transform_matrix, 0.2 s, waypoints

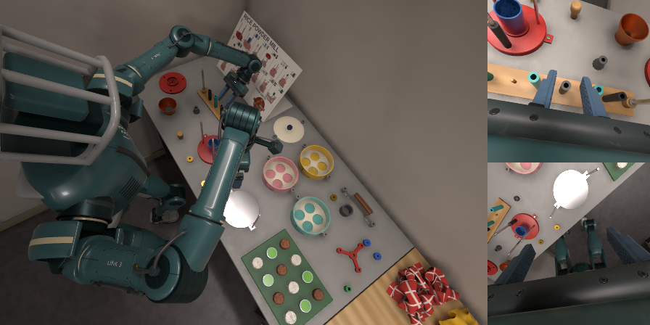R 416 -17 396, 0 0 -100, 0 -100 0, 110. L 388 427 105, -59 -39 -71, -54 84 0, 37. Base. Camera 368 -306 1020, 10 43 -90, 100 -4 9
right matrix: 1.000 -0.002 0.001 0.416 -0.002 -1.000 0.002 -0.017 0.001 -0.002 -1.000 0.396; gripper: 0.110
left matrix: -0.593 -0.545 -0.593 0.388 -0.384 0.839 -0.386 0.427 0.708 -0.001 -0.706 0.105; gripper: 0.037
base: 0.000 0.000 0.000

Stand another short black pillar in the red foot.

right matrix: 1.000 -0.001 0.001 0.416 -0.001 -1.000 0.002 -0.017 0.001 -0.002 -1.000 0.396
left matrix: -0.591 -0.547 -0.592 0.388 -0.389 0.837 -0.385 0.427 0.706 0.003 -0.708 0.068
base: -0.001 0.000 0.000
